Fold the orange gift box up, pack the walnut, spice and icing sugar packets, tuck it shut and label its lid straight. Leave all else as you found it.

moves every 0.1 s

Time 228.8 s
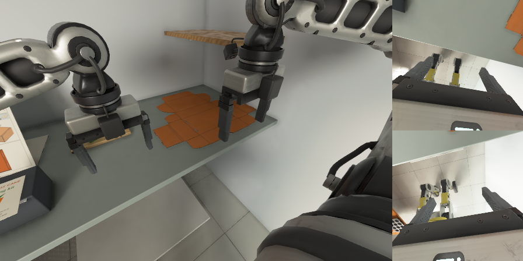C537 R528551322500600500580500559110e598509313 L461564312500600500580500560110e413525261 E464537

hold
E510501
E534503
E568505
E598508
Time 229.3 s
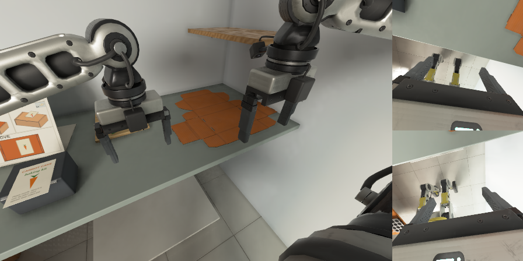C538 R543551317500600500589500545110e610509296 L475564318500600500589500545110e419525275 E474538

E617509
E617509
E600508
E567505
hold
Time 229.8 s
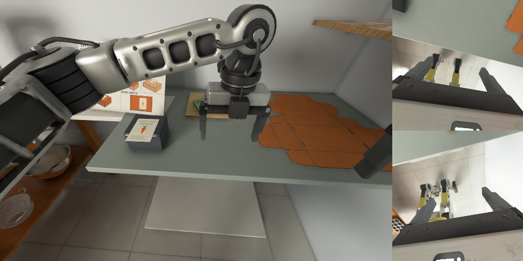C540 R580550285500600500600500494110e628508233 L523563320500600500600500494110e453524311 E504540

hold
hold
hold
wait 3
B500500496
B500500488
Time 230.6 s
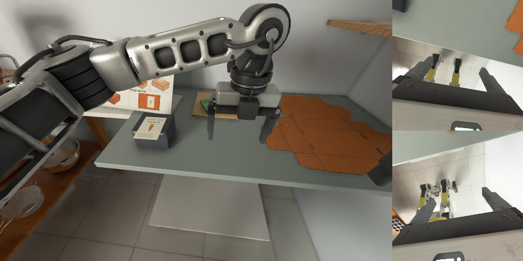C540 R582550283500600500600500491110e628508229 L525563320500600500600500491110e455524313 E506540

B500500476
B500500465
R501500499 L501500500 B500500454
B500500445
L501500499 B500500437
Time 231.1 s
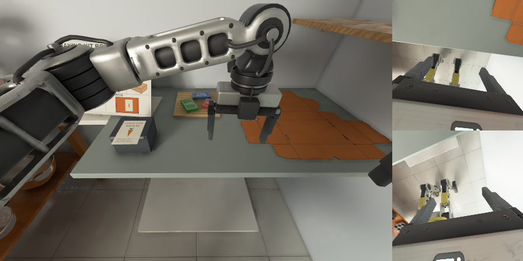C540 R582550283500600500600500491110e628508229 L525563320500600500600500491110e455524313 E506540

B500500431
B500500426
B500500423
B500500422
B500500422
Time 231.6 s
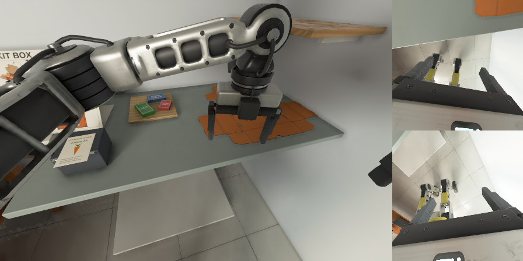C540 R582550283500600500600500491110e628508229 L525563320500600500600500491110e455524313 E506540

B500500424
B500500428
B500500434
B500500441
B500500449
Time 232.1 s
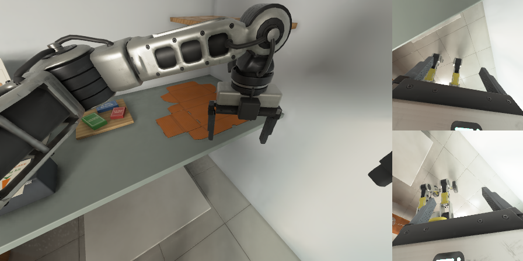C540 R582550283500600500600500491110e628509229 L525563320500600500600500491110e455524313 E506540

B500500458
B500500469
B500500480
L499500501 B500500491
R499500501
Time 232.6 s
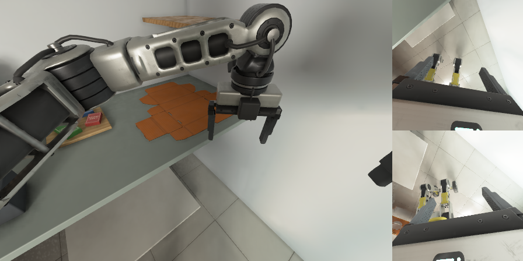C540 R582550283500600500600500491110e628508229 L525563320500600500600500491110e455524313 E506540

hold
hold
hold
hold
L501500499
L502501497498499498500
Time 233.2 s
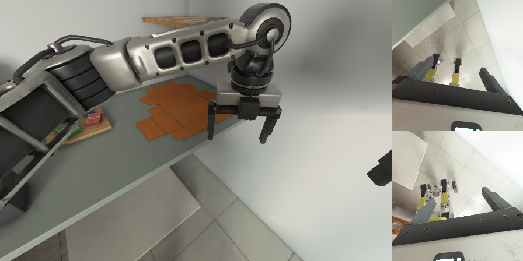C540 R582550283500600500600500491110e628508229 L526563320500600500600500491110e455524313 E506540

L505502493496498497500
L508502489494497495500e497500500
L511502484491497493500e496499500
L513501480489495491500e495503501
L515500477486493490500e494505501
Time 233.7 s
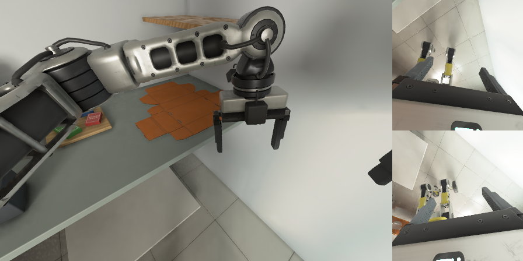C540 R582549283500600500600500491110e628508229 L530564313511599487599488498110e454525313 E506540

L517497473483492489500e494505501
L519493470480491489500e494507501
L521488467477488489500e493508501
L522484466474486488500e491508501
L523477466471484489500e490509501
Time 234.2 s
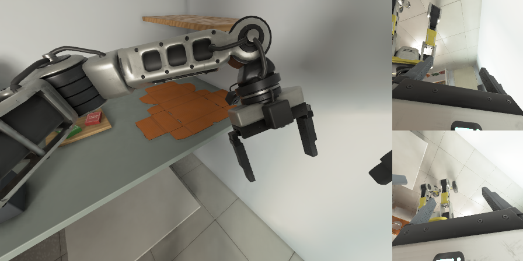C540 R582549283500600500600500491110e628507229 L542557295540579453591472530110e450527313 E506540

L523470469467482490500e492511501
Re501499499 L523463474463480491500e490511501
L522459482460478494500e488511501
L520455491457477496500e488512500
L519453502455476498500e489511500
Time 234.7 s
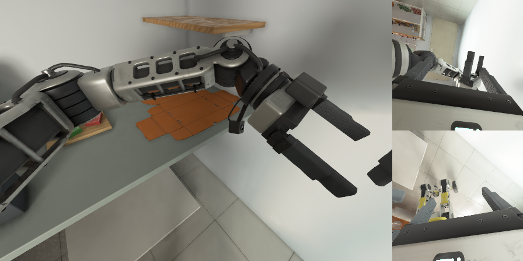C540 R582550283500600500600500491110e628508229 L554536285571529436567502575110e445533314 E506540

L517454513452475501500e487511499
L515458524450476503500e489510499
L512464533449476503500
L509473541448477504500
L504478548447478504500
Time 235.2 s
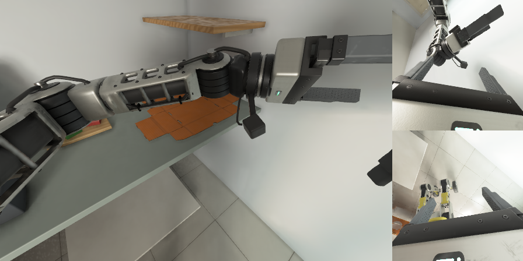C540 R582550283500600500600500491110e628508229 L561517301594486469531575558110e439538313 E506540

L499487552446479504500
L494496554446479503500
L490506555446479502500
L485515554446479500500e488507497
L480523551447478499500e488506497
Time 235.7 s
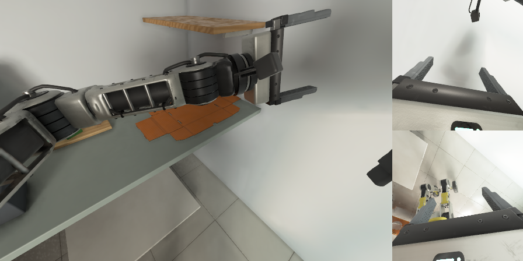C540 R582550283500600500600500491110e628508229 L555520330596485525521594473110e432542312 E506540

L475530546448478498500e488505497
L471538540450477497500e489505497
L467542533452475496500e490504497
L463546525455474496500e491502497
L461547518458474497500e490503497
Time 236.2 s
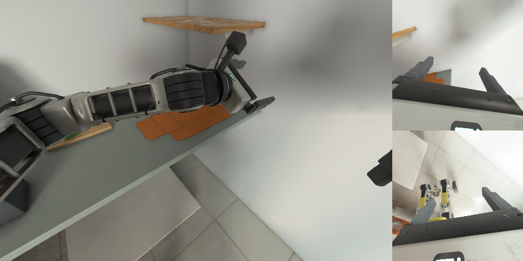C540 R582550283500600500600500491110e628508229 L537541348574521563552540425110e426544310 E506540

L459548511461473498500e491504497
L457546504464473498500e493502497
L456543498468472499500e492502497
L457539493471473500500e493503497
L457535490475474501500e494504496
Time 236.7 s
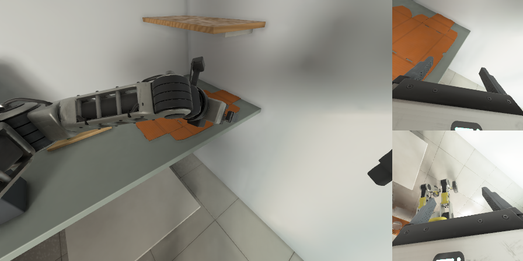C540 R582550283500600500600500491110e628508229 L514564347541561568587496450110e421546308 E506540

L458532487478475503500e494502497
L461527485481476504500e494502498
L464522484484478504500e495502498
L466517484487480504500e496501498
L469514484489482504500e496501498
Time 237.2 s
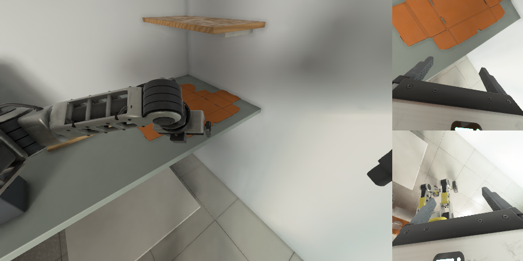C540 R582550283500600500600500491110e628508229 L494577339511582556599492492110e418548306 E506540

L473511486491484505500e498500499
L478508488493487504500
L482506490495490504500
L485504492496492503500
L490502494497494502500
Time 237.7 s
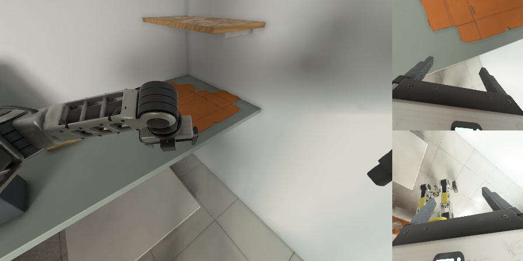C540 R582550283500600500600500491110e628508229 L483581333495588547599499513110e416548305 E506540

L494501497498496502500
L498501499
L500500500500500500500
hold
L500500500
hold
R499500500500501501500
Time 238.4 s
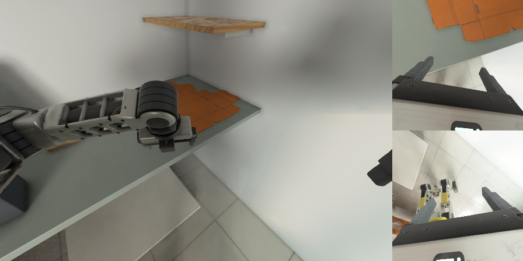C540 R582550283500600500600500491110e628508229 L483581332493588546599500515110e416548305 E506540

R496501500500502503500
R491502501500504506500
R486502502500506510500
R481501502500509514500e502506496
R477500503499512518500e502507495
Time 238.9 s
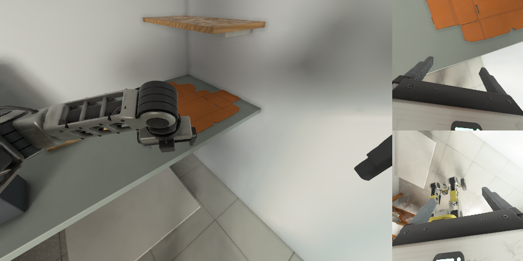C540 R576551283486599500597514481110e629510229 L483581332493588546599500515110e416548305 E506540

R472497504498515521500e503510496
R468494506497517525500e504514495
R465489508495519528500e504515496
R464482511492522531500e504517498
R464475514489524535500e504519497
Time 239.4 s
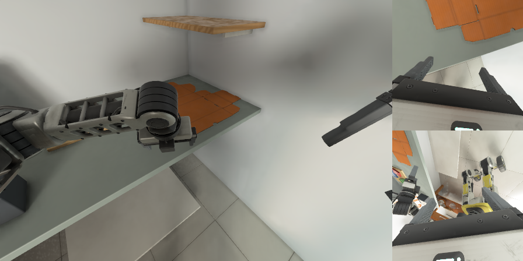C540 R560547286447585504574548453110e630516227 L483581332493588546599500515110e416549305 E506540

R466467517486525538500e504521497
R472460522482526541500e503522500
R479456527477526543500e503524502
R488453532473526545500e503526504
R499453538468524547500e502527504
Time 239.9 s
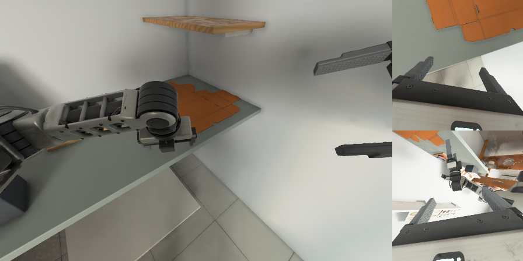C540 R545525300406526523491546412110e632527226 L483581332493588546599500515110e416548305 E506540

R510456543465522549500
R519465548461520551500
R526477552457518551500
R531491554454515551500
R532507554453513551500
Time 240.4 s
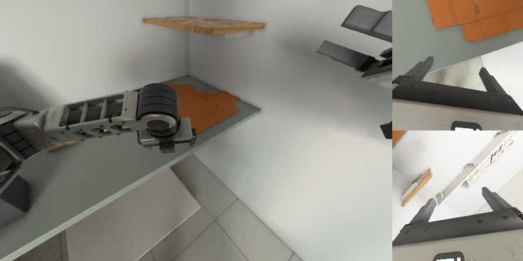C540 R554510323420477555457458420110e632542232 L483582332493588546599500515110e416549305 E506540

R529523553452512550500
R523538549452510547500
R516549543452509545500
R508556536453510542500
R501559528454510538500
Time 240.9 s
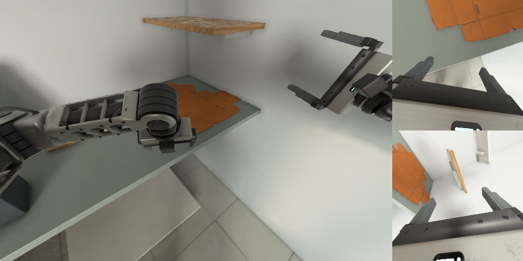C540 R566531350457493590526404505110e629551243 L483582332493588546599500515110e416549305 E506540

R495560519456511535500e492513525
R492557512459512530500e492506526
R490552506462514526500e491503526
R489547500464515522500e491501525
R489542495467515518500e490500524
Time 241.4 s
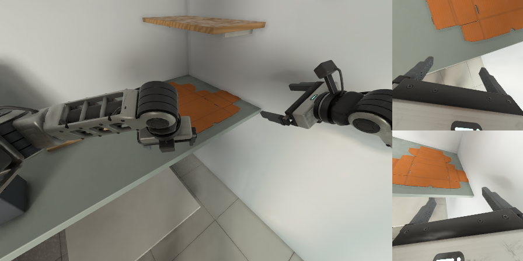C540 R561559356469542585576456549110e624554256 L483581332493588546599500515110e416548305 E506540

R491536492470516514500e490498523
R492531489473516510500e490497522
R493526487476515507500e491496520
R495521487479514505500e491496518
R497517487482514503500e492494516
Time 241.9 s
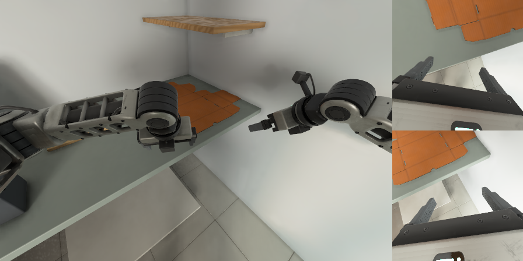C540 R557575350481574564593494536110e619553267 L483581332493588546599500515110e416549305 E506540

R498514487484513501500e492494515
R499510489487511500500e494494512
R499507491490509500500
R500504493493507499500
R500503494495504499500
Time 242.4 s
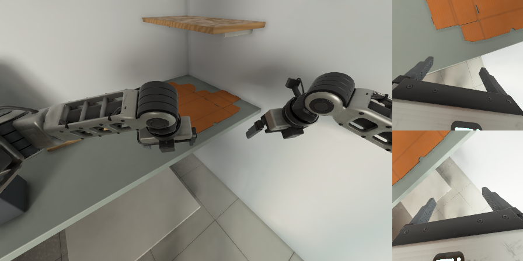C540 R557581344491587549598500518110e615551273 L483581332493588546599500515110e416548305 E506540

R500502497497502500500
R500501499499501500500
hold
hold
B503500496
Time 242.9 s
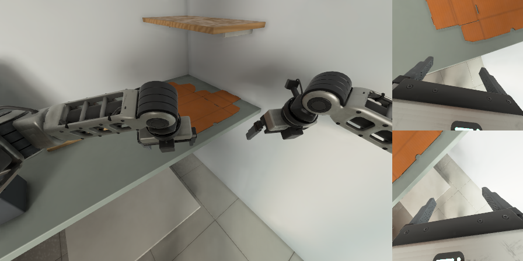C540 R557581344493588547599500515110e615551274 L483581332493588546599500515110e416548305 E506540

B514500483
B530499465
R502502502 B543498450
R502502501 L502501502 B549498443
B547498444
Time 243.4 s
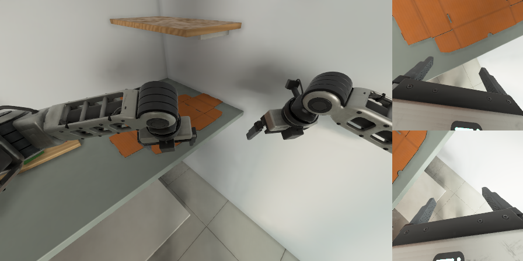C540 R557581343493588547599500515110e615551273 L483581332493588546599500515110e416548305 E506540

B539498454
B525499470
B509500490
R498498499 L498499498 B501500507
B501500520
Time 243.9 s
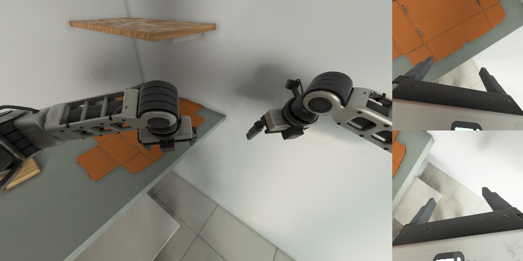C540 R557581344492588547599500516110e615551274 L483581332493588546599500515110e416548306 E506540

B504500531
L499501501 B507500542
R499500500 B509500552
R499500501 B511500560
R499500501 B512501567
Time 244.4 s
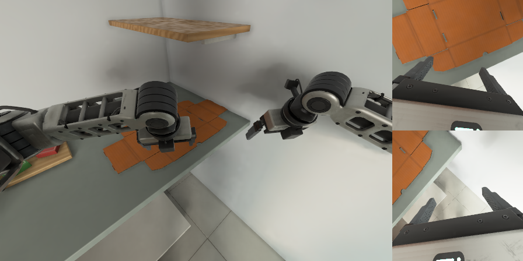C540 R556581344493588547599500515110e615551274 L482581332493588546599500515110e416549305 E506540

L499500500 B513501572
B513501576
B513501578
R500500500 B513501578
B513501575
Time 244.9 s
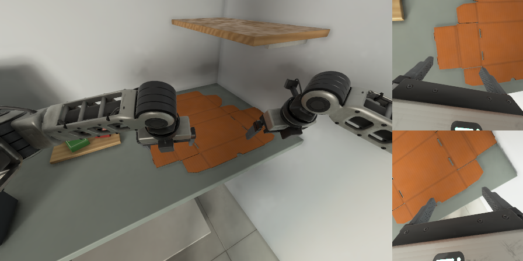C540 R556581344493588547599500515110e615551274 L482581332493588546599500515110e416549305 E506540

B512501571
B511501566
B510500560
B509500551
L501500500 B507500541
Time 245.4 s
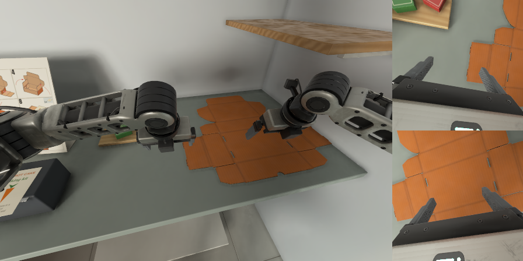C540 R556581344493588547599500515110e615551274 L482581332493588546599500515110e416549305 E506540

R501500499 B505500529
B503500518
L501500500
R501500500 L501500500
hold
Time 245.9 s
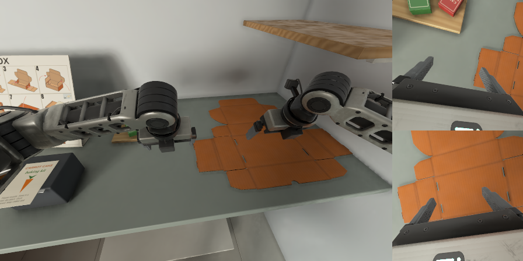C540 R557581344493588547599500515110e615551274 L482581332493588546599500515110e416549305 E506540

hold
hold
R500512501493500499493
R500525502485500498486
R499530502482500497500
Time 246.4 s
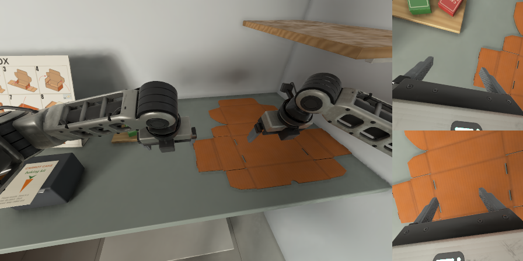C540 R557586344494593537599500515096e612552277 L482581332493588546599500515110e416549305 E506540

R500529501483500497500
R500525500489500498500
R500521500495500499500
R500512500
hold
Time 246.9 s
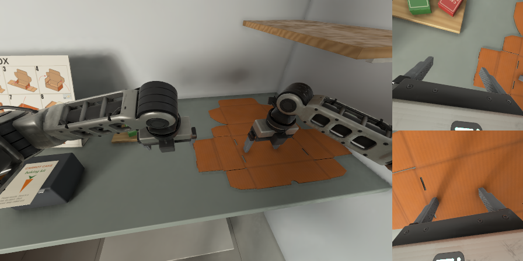C540 R557598345497598521599500516096e607555281 L482581332493588546599500515110e416549305 E506540

hold
R495504499
R487505498
R475506496
R466506495
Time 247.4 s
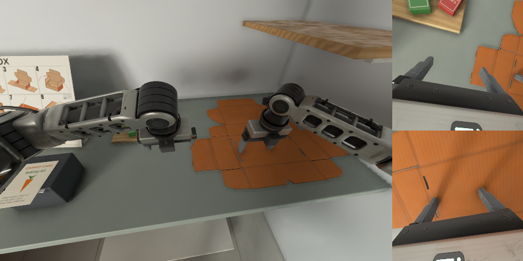C540 R550597344497598521599500515096e604555283 L482581332493588546599500515110e416549305 E506540

R461506493
R460506494
R460506493e478503514
R462506493
R471506494
